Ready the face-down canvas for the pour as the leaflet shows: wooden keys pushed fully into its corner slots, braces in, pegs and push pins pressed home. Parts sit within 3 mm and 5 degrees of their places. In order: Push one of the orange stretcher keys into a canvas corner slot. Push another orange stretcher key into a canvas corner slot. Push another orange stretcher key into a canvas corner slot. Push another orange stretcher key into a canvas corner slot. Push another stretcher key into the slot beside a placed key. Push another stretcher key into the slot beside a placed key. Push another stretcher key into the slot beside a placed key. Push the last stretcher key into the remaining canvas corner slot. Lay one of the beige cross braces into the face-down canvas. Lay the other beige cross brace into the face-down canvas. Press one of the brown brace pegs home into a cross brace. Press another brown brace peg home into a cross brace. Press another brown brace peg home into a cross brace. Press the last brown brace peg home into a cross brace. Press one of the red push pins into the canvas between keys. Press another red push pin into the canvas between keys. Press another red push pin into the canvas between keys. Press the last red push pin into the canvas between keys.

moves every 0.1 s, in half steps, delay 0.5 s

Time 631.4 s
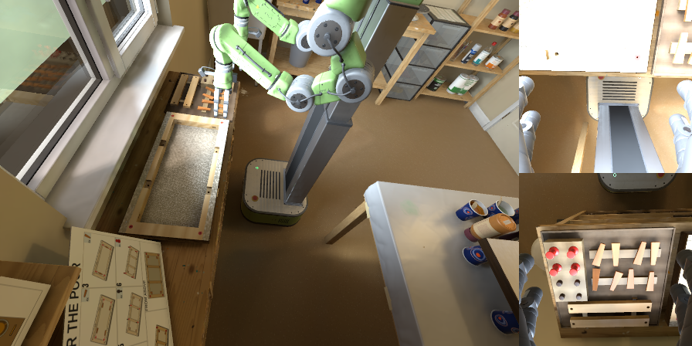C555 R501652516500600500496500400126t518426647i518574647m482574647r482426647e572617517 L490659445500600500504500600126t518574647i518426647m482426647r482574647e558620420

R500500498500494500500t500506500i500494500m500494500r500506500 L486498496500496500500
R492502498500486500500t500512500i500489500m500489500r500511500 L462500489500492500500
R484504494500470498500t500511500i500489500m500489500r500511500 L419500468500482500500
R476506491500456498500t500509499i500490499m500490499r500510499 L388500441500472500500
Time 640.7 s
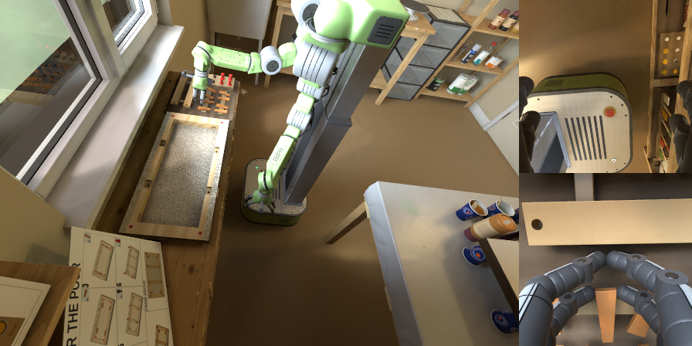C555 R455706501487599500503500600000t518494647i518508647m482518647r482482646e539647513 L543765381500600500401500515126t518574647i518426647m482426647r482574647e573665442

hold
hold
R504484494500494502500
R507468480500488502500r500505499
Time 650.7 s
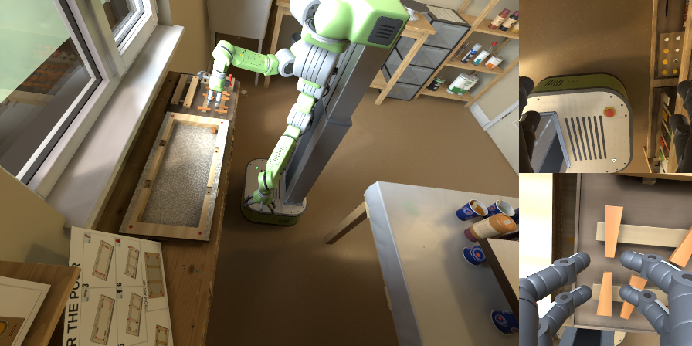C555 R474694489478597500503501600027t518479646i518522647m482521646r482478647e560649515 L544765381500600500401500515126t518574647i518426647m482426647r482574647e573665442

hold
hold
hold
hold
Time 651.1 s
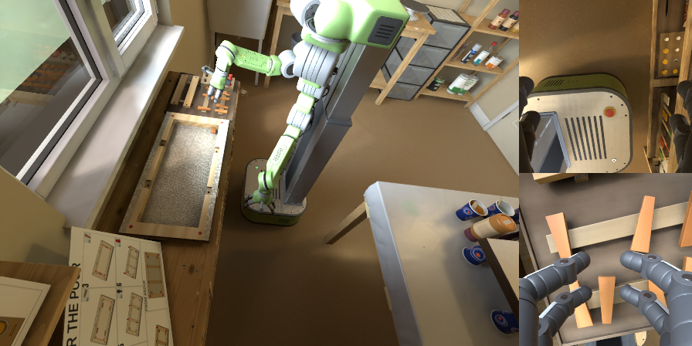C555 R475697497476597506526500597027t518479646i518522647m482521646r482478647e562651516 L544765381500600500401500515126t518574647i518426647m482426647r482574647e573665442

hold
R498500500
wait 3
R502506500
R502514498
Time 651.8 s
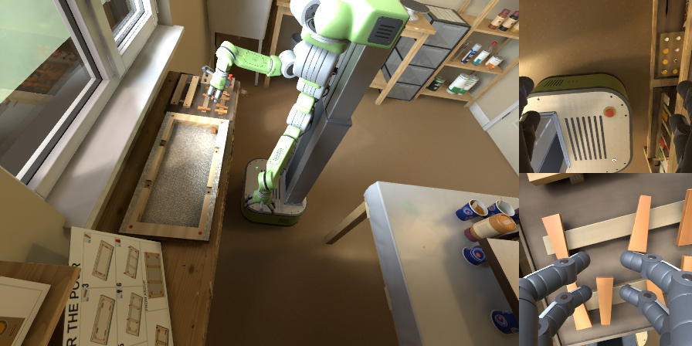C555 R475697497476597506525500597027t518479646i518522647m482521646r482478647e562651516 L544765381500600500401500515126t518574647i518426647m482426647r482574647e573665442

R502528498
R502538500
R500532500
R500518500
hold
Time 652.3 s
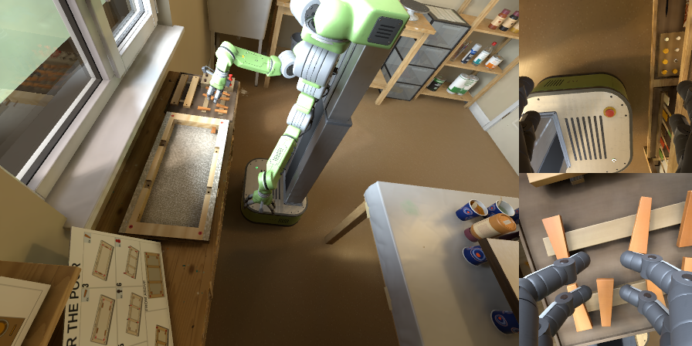C555 R475698497476597506525500597027t518479646i518522647m482521646r482478647e562651516 L544765381500600500401500515126t518574647i518426647m482426647r482574647e573665442

R502500502500500500500
hold
R502500500t500505500i500495500m500496500r500505500
hold
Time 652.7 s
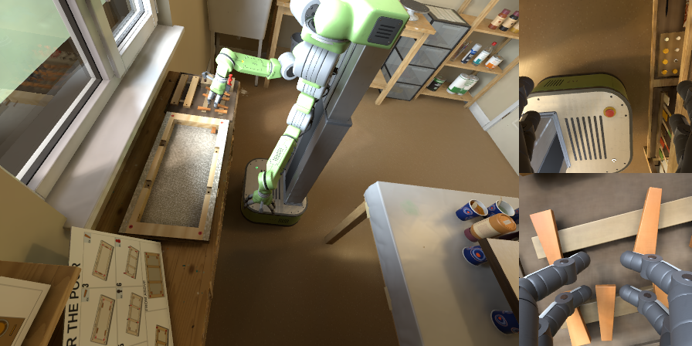C555 R475705497477597506525500597027t518479646i518522647m482521646r482478647e562653516 L544765381500600500401500515126t518574647i518426647m482426647r482574647e573665442

Rt500505500i500495500m500496500r500505500
Rt500505500i500495500m500496500r500505500
Rt500505500i500495500m500496500r500505500
Rt500505500i500495500m500501500r500500499
Rt500505500i500495500m500501500r500500499
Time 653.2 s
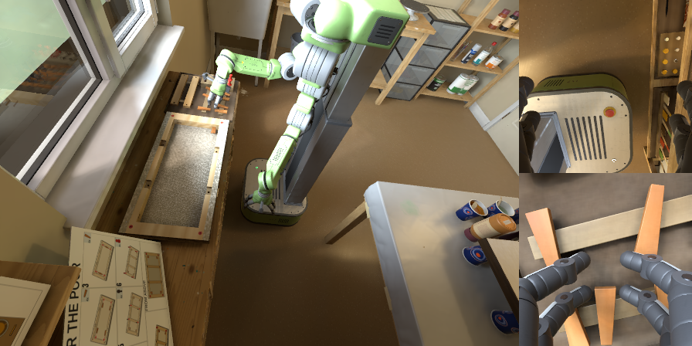C555 R475705497477597506525500597022t518481647i518520647m482520646r482480647e563653516 L544765381500600500401500515126t518574647i518426647m482426647r482574647e573665442

Rt500505500i500495500
Rt500505500i500495500
Rt500504500i500495500
Rt500501499i500498499m500497499r500502499
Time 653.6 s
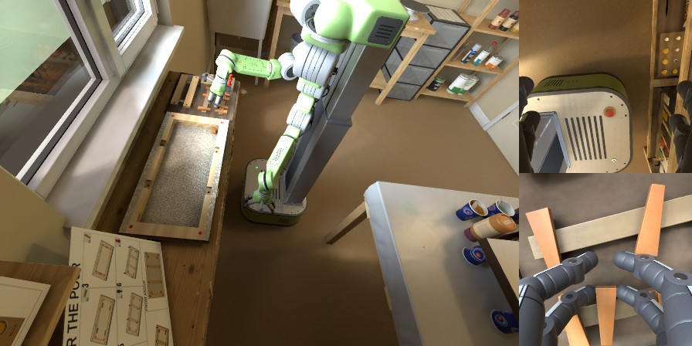C555 R475705497477597506525500597008t518489646i518513647m482518647r482483647e563653516 L544765381500600500401500515126t518574647i518426647m482426647r482574647e573665442

Rt500504497i500492496m500490497r500509497
hold
Rt500503499i500495498m500493498r500506498
Rt500502500i500497499m500496499r500504499
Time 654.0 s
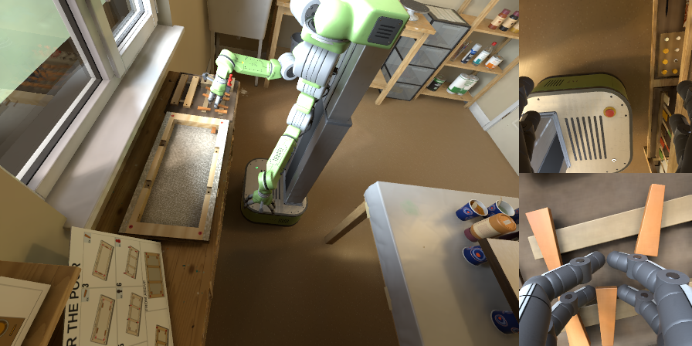C555 R475705497477597506525500597000t518494647i518508647m482519647r482483647e563653516 L544765381500600500401500515126t518574647i518426647m482426647r482574647e573665442

hold
Rt500502499
R500496500m500495498
R500482500
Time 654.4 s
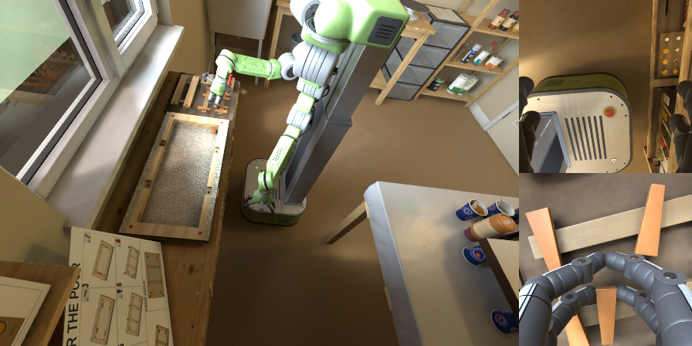C555 R475705497477597506525500597000t518494646i518507646m482517646r482484646e563653516 L544765381500600500401500515126t518574647i518426647m482426647r482574647e573665442

R500466500
R502460500
R502464500
R500480500
R500494500
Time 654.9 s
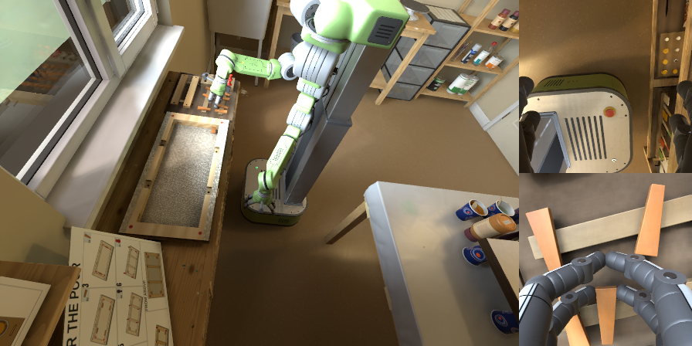C555 R475704497477597506525500597000t518494646i518507646m482517646r482483646e562653516 L544765381500600500401500515126t518574647i518426647m482426647r482574647e573665442

L500500500
hold
hold
B500505500
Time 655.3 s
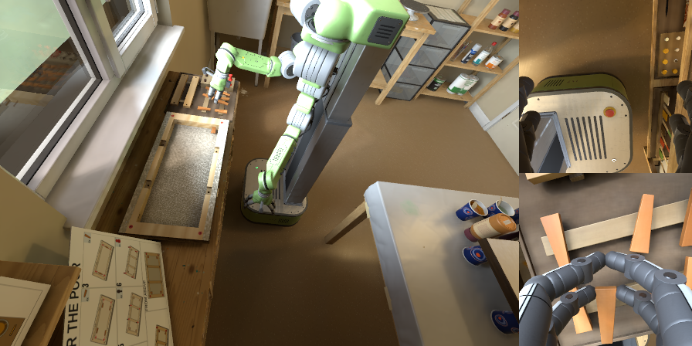C555 R475697497476597506525500597000t518494646i518507646m482517646r482483646e562651516 L544765381500600500401500515126t518574647i518426647m482426647r482574647e573665442

B500512500
B500521500
B500529500
B500536500
B500542500
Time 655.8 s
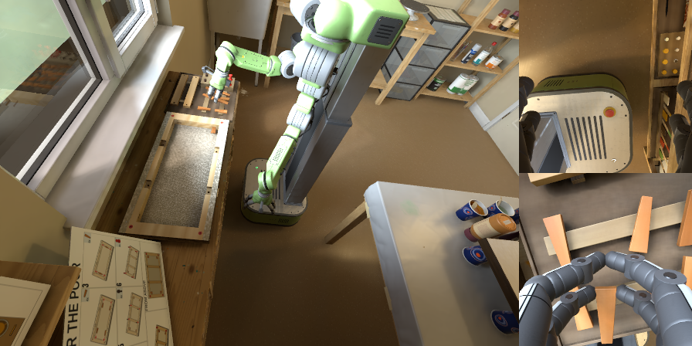C555 R475697497477597506525500597000t518494646i518507646m482517646r482483646e562651515 L543765381500600500401500515126t518574647i518426647m482426647r482574647e573665441

B500548500
B500553500
B499558500
B499561499
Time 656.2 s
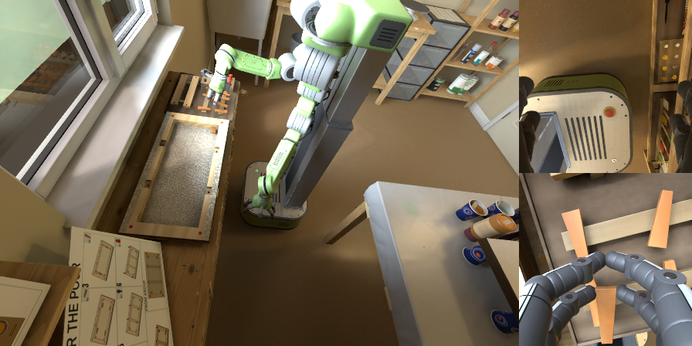C555 R474697487477597506525500597000t518494646i518507646m482517646r482483646e561651503 L543765371500600499401500515126t518574647i518426647m482426647r482574647e573665429

B500564499
B500564500
B499564500
B500564500
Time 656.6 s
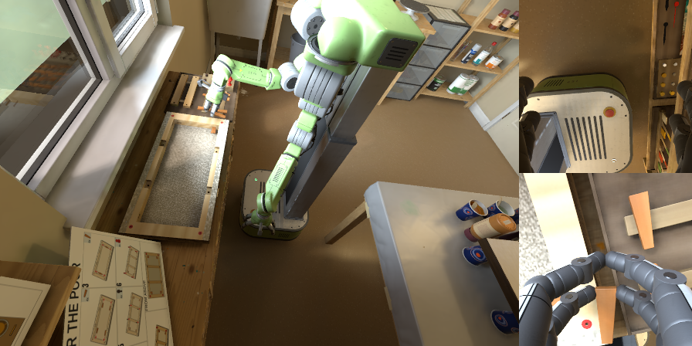C555 R474697465477597506525500597000t518494646i518507646m482517646r482483646e560651480 L542765349500600499401500515126t518574647i518426647m482426647r482574647e572665406

B500562500
B500559500
B499554500
B500550500
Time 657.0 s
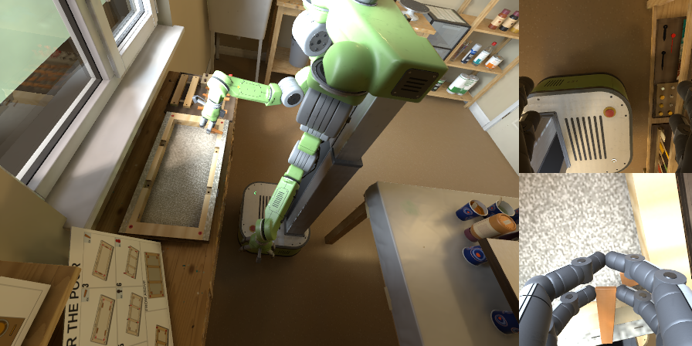C555 R473697437477597506526500597000t518494646i518507646m482517646r482483646e559651452 L541765321500600500401500515126t518574647i518426647m482426647r482574647e571665378

B500544500
B500538500
B499530500
B500523500
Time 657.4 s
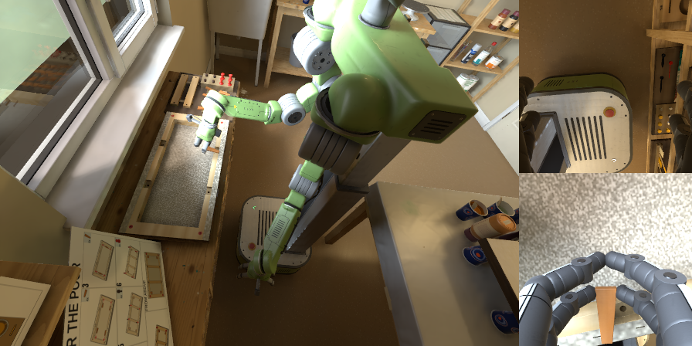C555 R472697410477597507526500597000t518494646i518507646m482517646r482483646e558651426 L540765294500600500401500515126t518574647i518426647m482426647r482574647e570665352

B500515500
hold
hold
hold
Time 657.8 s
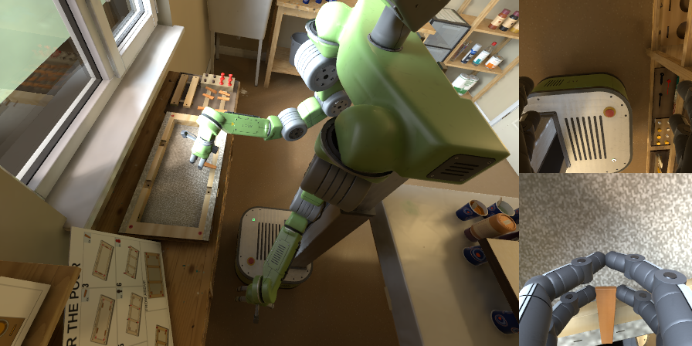C555 R471697391477597507526500597000t518494646i518507646m482517646r482483646e558651409 L539765276500600500401500515126t518574647i518426647m482426647r482574647e570665335

hold
hold
hold
R500496490500506500500
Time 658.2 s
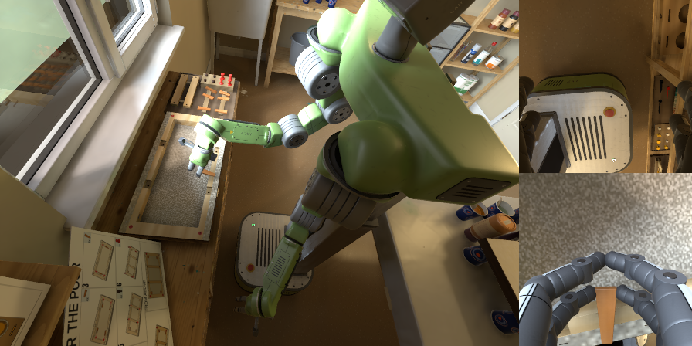C555 R471697386477597507526499597000t518494646i518507646m482517646r482483646e558651405 L539765270500600500401500515126t518574647i518426647m482426647r482574647e569665331

R499494480500514500500
R497492458500530500500
R494490436500546500500
R492490420500554500500
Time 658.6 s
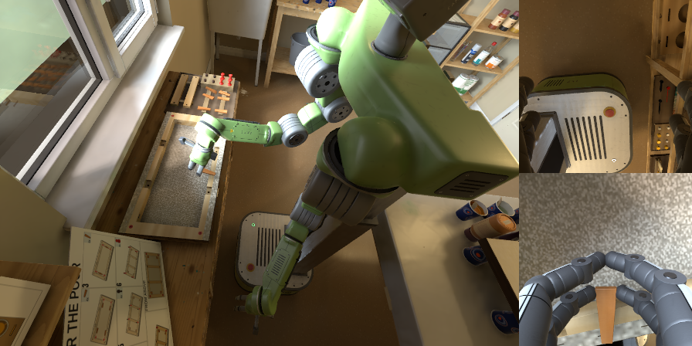C555 R471697387477597506526500597000t518494646i518507646m482517646r482483646e558651405 L539765271500600500401500515126t518574647i518426647m482426647r482574647e569665331

R489494416500558500500
R489506416500558500500
R491520416498558500500
R492542420498556500500
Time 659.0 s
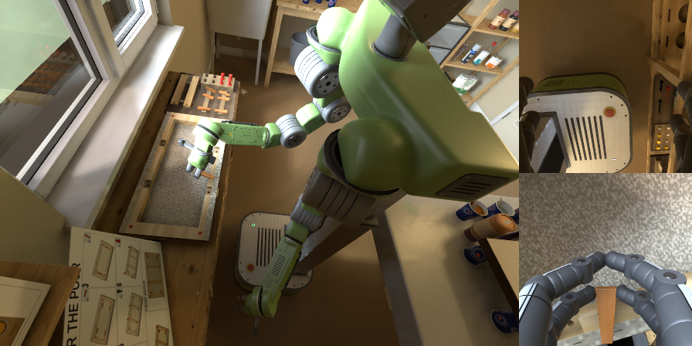C555 R470695380478597510542500591000t518494646i518507646m482517646r482483646e552650402 L539765271500600500401500515126t518574647i518426647m482426647r482574647e569665331

R492560430498550500500
R497548452498536500500
R499524474498520502500
R502508490498508502500
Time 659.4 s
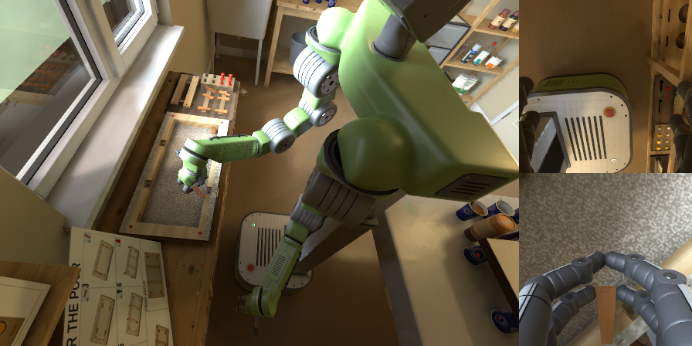C555 R468697359486597520580499560000t518494646i518507646m482517646r482483646e539649390 L539765271500600500401500515126t518574647i518426647m482426647r482574647e569665331

hold
hold
hold
hold
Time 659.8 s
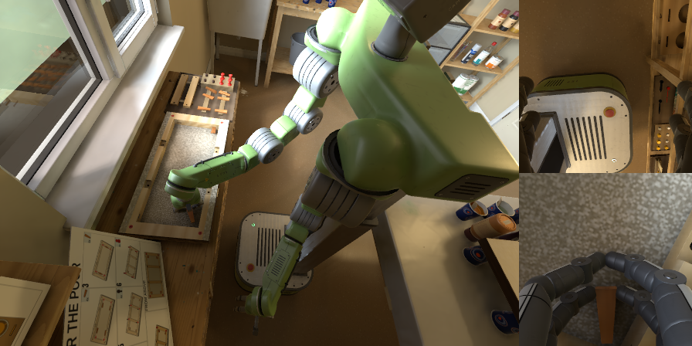C555 R467706348492597524594499535000t518494646i518507646m482517646r482483646e531650382 L539765271500600500401500515126t518574647i518426647m482426647r482574647e569665331

hold
R502498498498500500500
R502498496496500498500
R502498496494500498500
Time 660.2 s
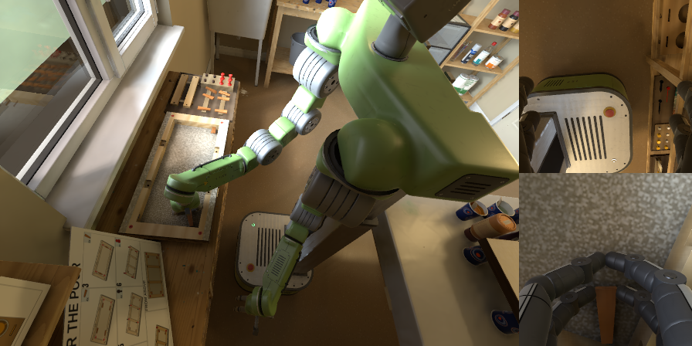C555 R467707348492597523594499534000t518494646i518507646m482517646r482483646e531650382 L539765271500600500401500515126t518574647i518426647m482426647r482574647e569665331

R502498496494500500500
R504498494
R506498492
R506500490
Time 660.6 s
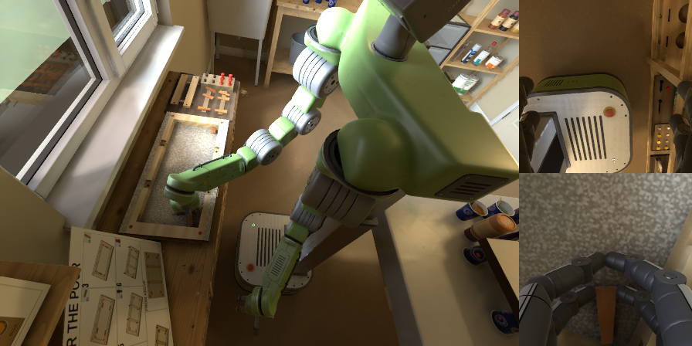C555 R467707347493597522594499534000t518494646i518507646m482517646r482483646e531650382 L539765271500600500401500515126t518574647i518426647m482426647r482574647e569665331

R504500490
R504498494
hold
hold
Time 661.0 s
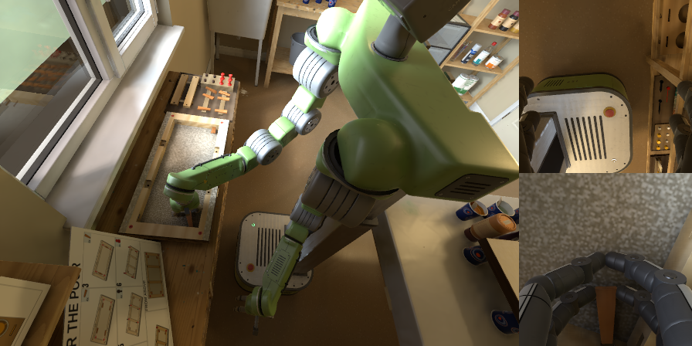C555 R467707346493598520594500534000t518494646i518507646m482517646r482483646e531650382 L539765271500600500401500515126t518574647i518426647m482426647r482574647e569665331

hold
hold
hold
R502498502
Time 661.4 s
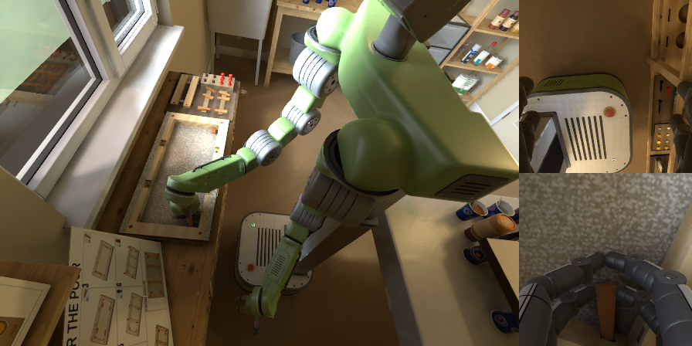C555 R468707344493598520594500534000t518494646i518507646m482517646r482483646e531650381 L539765271500600500401500515126t518574647i518426647m482426647r482574647e569665331

R502498504
hold
hold
hold
hold
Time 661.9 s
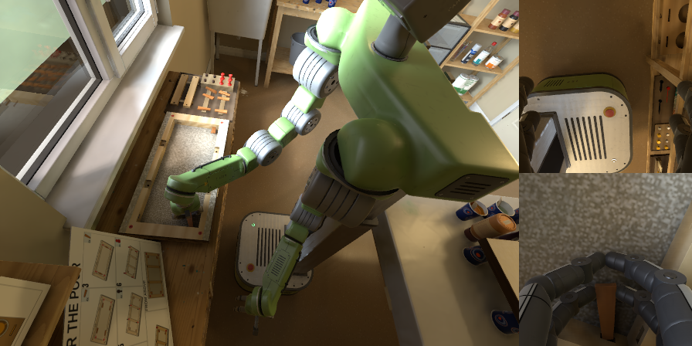C555 R468707344493598520594500534000t518494646i518507646m482517646r482483646e531650381 L539765271500600500401500515126t518574647i518426647m482426647r482574647e569665331

R500500504
R498500510
R498498512
R498498510
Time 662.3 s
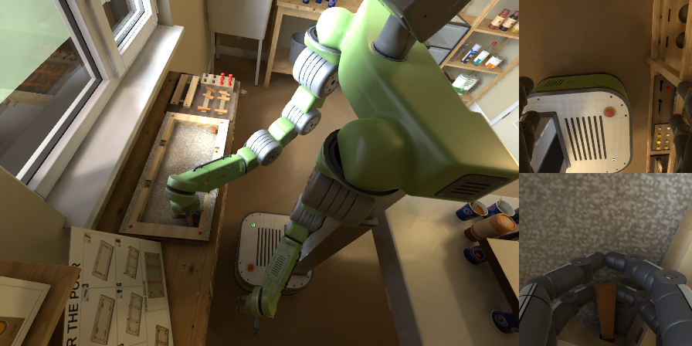C555 R468707344493598520594500534000t518494646i518507646m482517646r482483646e531650381 L539765271500600500401500515126t518574647i518426647m482426647r482574647e569665331

hold
R500500504m500496499
R502498502
hold
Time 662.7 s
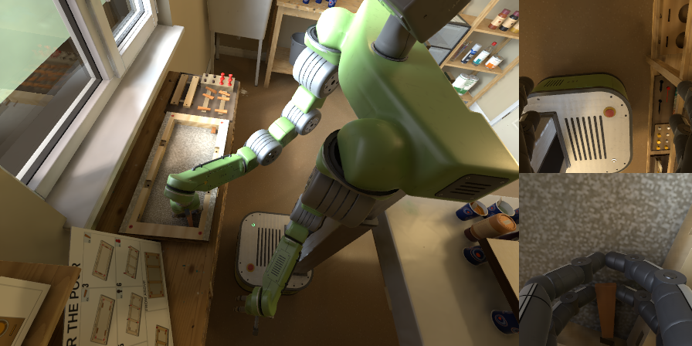C555 R467707346493598520594500534000t518494646i518507646m482517646r482483646e532651382 L539765271500600500401500515126t518574647i518426647m482426647r482574647e569665331

hold
hold
hold
hold
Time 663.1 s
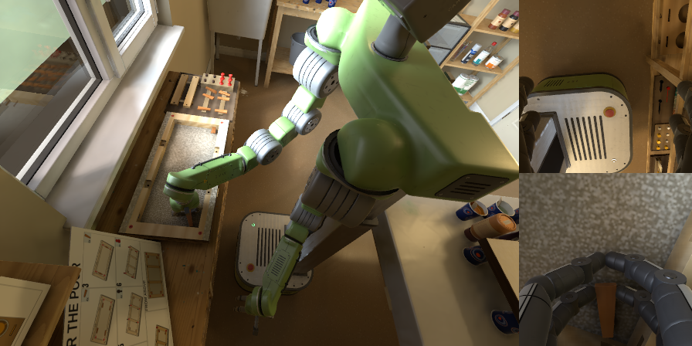C555 R467707347493598520594500534000t518494646i518507646m482517646r482483646e532651382 L539765271500600500401500515126t518574647i518426647m482426647r482574647e569665331

hold
hold
hold
hold
